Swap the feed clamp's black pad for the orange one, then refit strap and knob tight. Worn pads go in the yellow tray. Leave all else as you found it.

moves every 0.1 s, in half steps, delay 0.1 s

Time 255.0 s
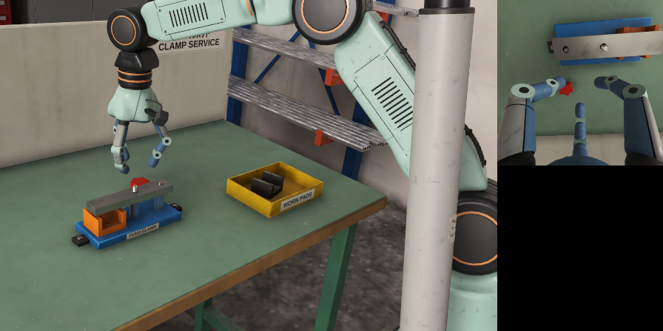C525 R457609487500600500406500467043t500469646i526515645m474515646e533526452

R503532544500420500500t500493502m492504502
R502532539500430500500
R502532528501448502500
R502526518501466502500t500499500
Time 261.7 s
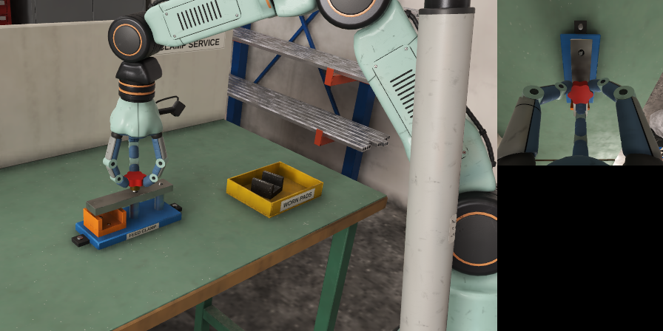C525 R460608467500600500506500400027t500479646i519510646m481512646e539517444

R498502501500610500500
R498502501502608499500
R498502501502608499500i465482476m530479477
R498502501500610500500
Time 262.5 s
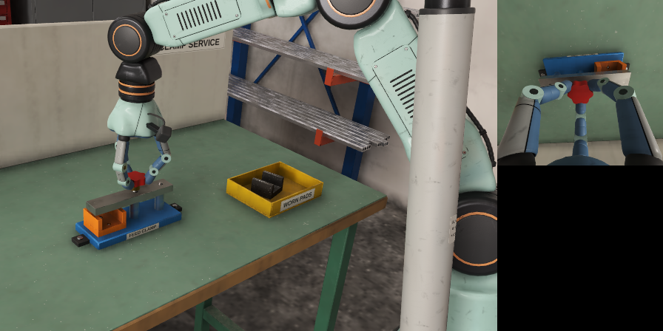C525 R460608467500600500400500493027t500478646i520510646m481512645e539517444

R498502501502610499500
R498502501502608499500
R498502501502610499500
R499502503500610500500
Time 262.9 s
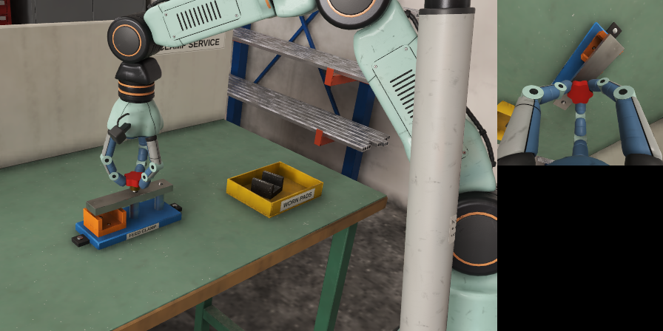C525 R460608467500600500428500569027t500478646i519510646m481512645e539517444

R499502503500610500500
R498502501502608499500
R498502501502610499500
R498502501500610500500
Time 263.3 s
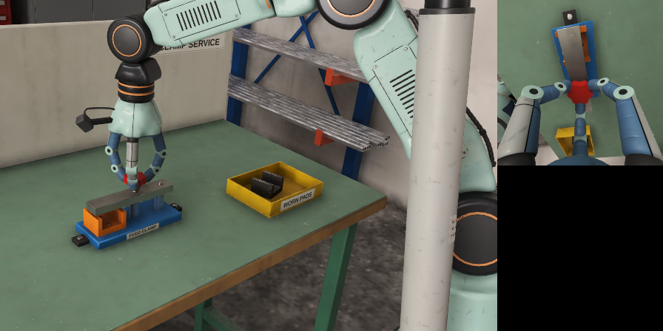C525 R460608467500600500503500600027t500478646i519510646m481511645e539517444

R499502503500610500500
R498502501500610500500
R498502501499606498500t500521490i473486484m525484484
R498502501499596498500t500507497i490495496m509494496
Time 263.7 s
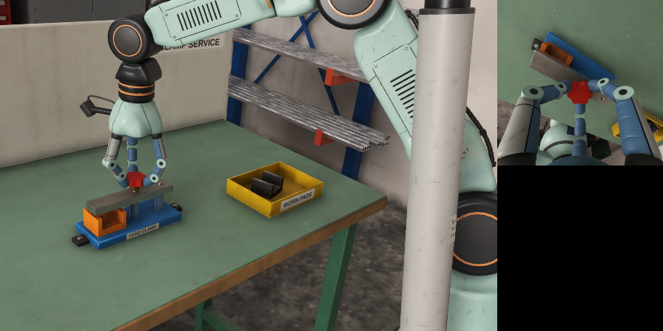C525 R460608467500600500576500565027t500478646i519510646m481511646e539517444

R498502501502578499500t500499500i501500500m499500500
R500502500502548499500t500497500i503501500m498501500
Rt500495500i504502500m497502500
Rt500488500i511507500m490505500
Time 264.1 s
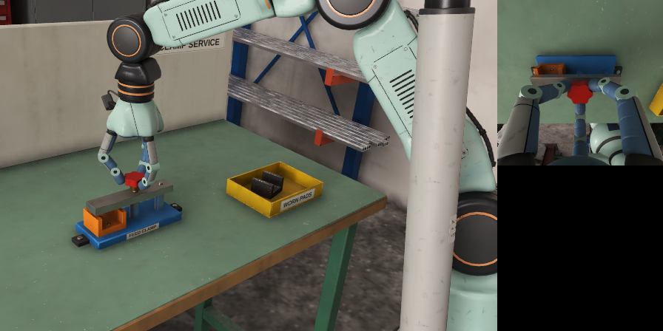C525 R460609467500600500597500523034t500475646i522512647m478513646e539518444

Rt500489500m489506500
Rt500493501i507505500m493504501
hold
R500500500500494500500
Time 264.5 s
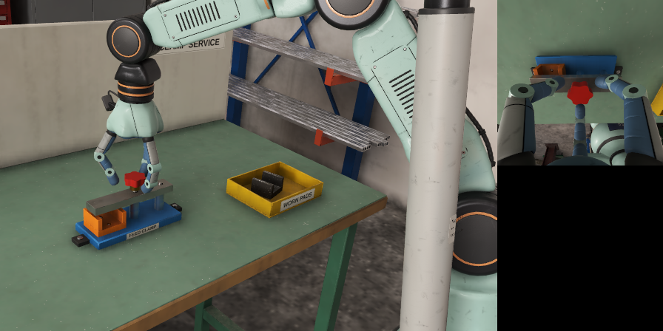C525 R460609467500600500597500523055t500465647i531518647m469518647e539518444

R500500500500462500500m501499500
R500500500498426501500
R500500500498404501500
R500500500500394500500
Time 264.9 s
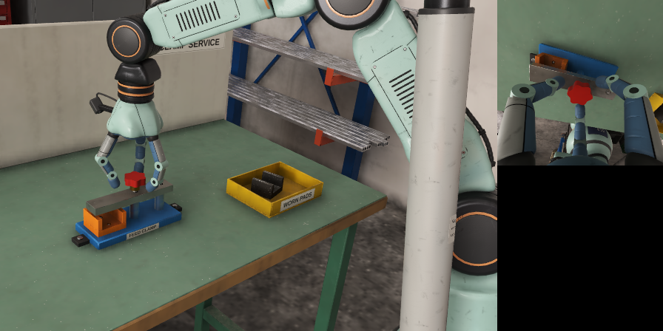C525 R460609467500600500581500558054t500465647i531518647m469518647e539518444

R500500500500392500500
R500500500500390500500
R500498500498390501500
R500498500498392501500
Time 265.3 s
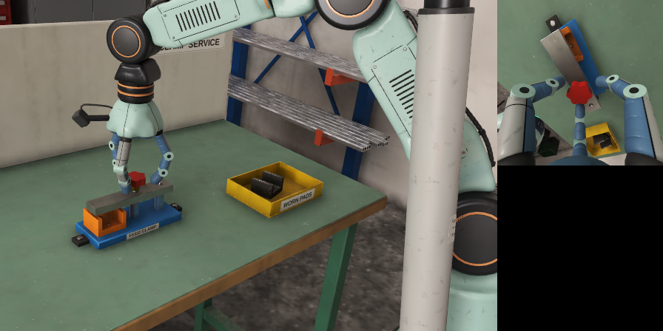C525 R460609467500600500512500599054t500465647i531518647m470517647e539518444

R500500500500392500500
R500500500500390500500
R500500500500390500500
R500500500500394500500
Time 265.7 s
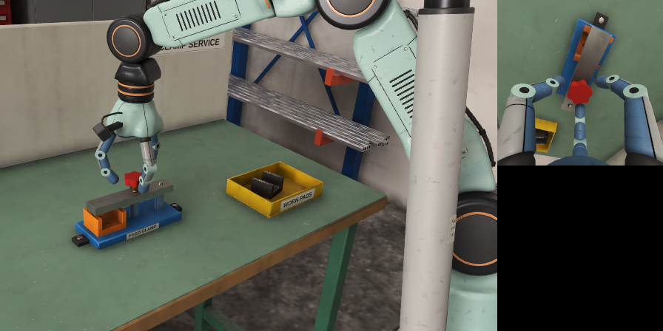C525 R460608467500600500435500576054t500465647i531518647m470517647e539517444

R500500500500392500500
R500500500498390501500
R500500500498390501500
R500500500500390500500
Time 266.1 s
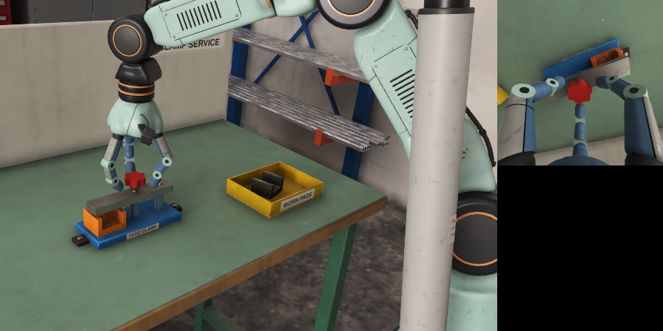C525 R460608467499600500400499503054t500465647i531518647m470517647e539517444

R500500500500392500500
R500500500500390500500
R500500500500392500500
R500500500500392500500
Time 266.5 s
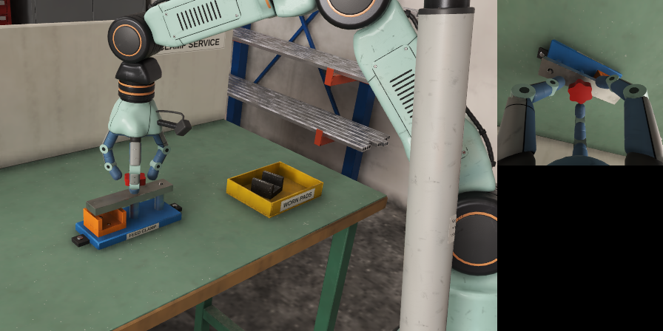C525 R460608467500600500430500428054t500465647i531518647m470517647e539517444

R500500500500390500500
R500498500500390500500
R500498500500392500500
R500500500498394501500t500507500i495497500m506497500
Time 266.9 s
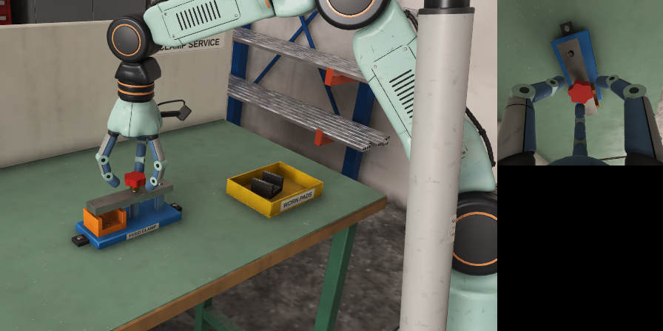C525 R460608467500600500507500400054t500465647i531518647m470517647e539518444

R500500500498400501500t500513500i490494500m511494500
R500500500501412502500t500513500i490494500m511494500
R500500500501446502500i489494500m510494500
R500500500500488500500t500506500i495497500m505497500
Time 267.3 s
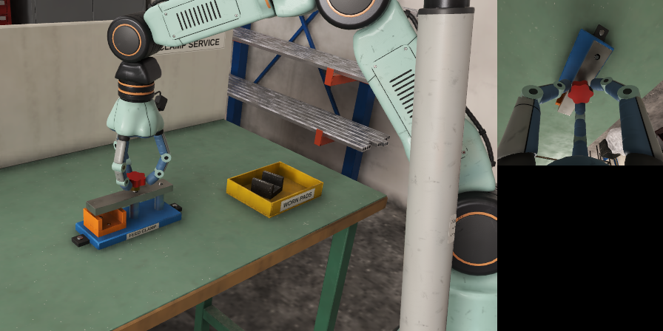C525 R460608467500600500569500428033t500477647i522513647m479512647e539517444

R500500500500536500500t500506498i494496498m507496497
R500502500500574500500t500517492i482489489m520489488
R500502500500596500500t500522488i474486483m527484482
R500500500500606500500t500516492i480490489m519488489
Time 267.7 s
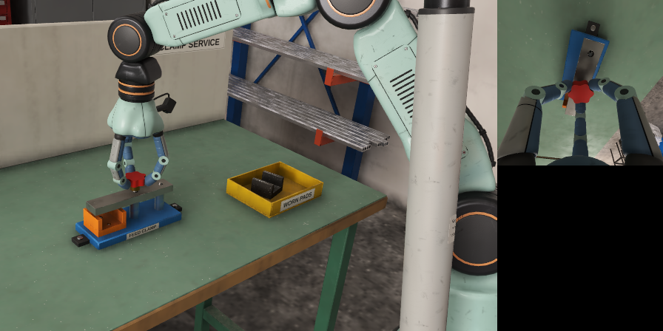C525 R460608467500600500540500409029t500479647i521511647m481512647e539517444

R500498500500610500500t500517491i478489488m520486488
R500498500499608498500t500521489i473486484m525483484
R499498498499608498500t500525486i469484479m529481479
R499498498500610500500t500527485i467483477m532480477
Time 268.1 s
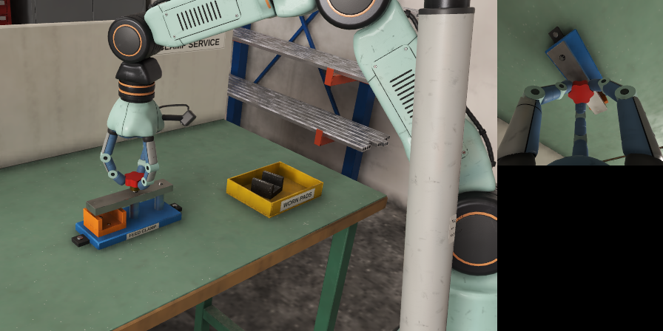C525 R460608467500600500451500413028t500479646i521511646m481512646e539517444

R499498498502610499500t500528484
R499498498500610500500i466483476m532480476
R497498499500608500500
R497498499500608500500
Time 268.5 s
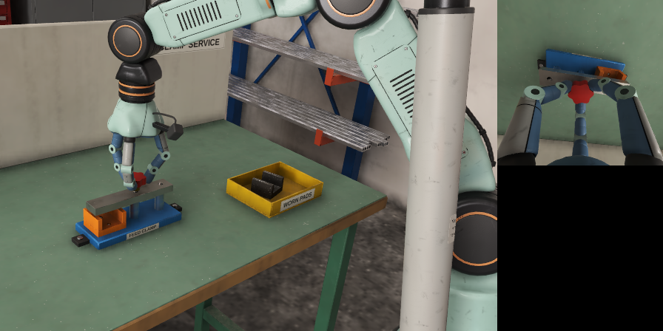C525 R461609467500600500405500468028t500479646i520511646m481512646e539517444

R497498499500610500500
R497498499500608500500
R497498499500610500500
R496498501501608502500
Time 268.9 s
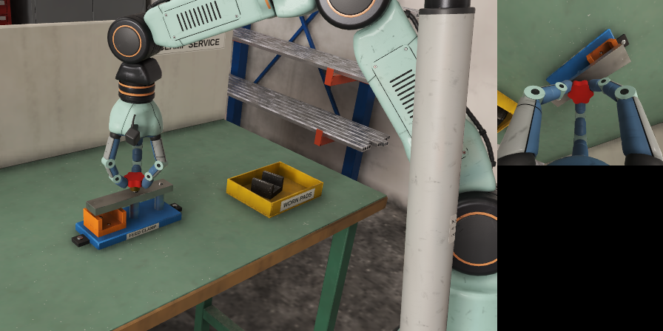C525 R461609467501600500418500557028t500479646i520511646m481511646e539518444

R497498502501610502500
R497498502500610500500
R497498502500610500500m532479476
R497498502502610499500
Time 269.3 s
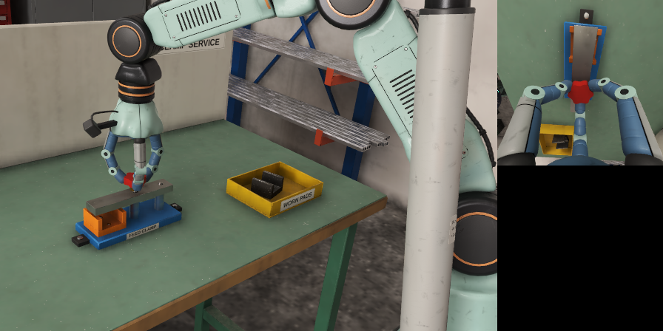C525 R460609466500600500477500597027t500479646i520511646m481511646e539518444

R497498502502610499500
R498498501501610502500
R499498503501608502500
R499498503502608499500t500522489i474486485m526484484
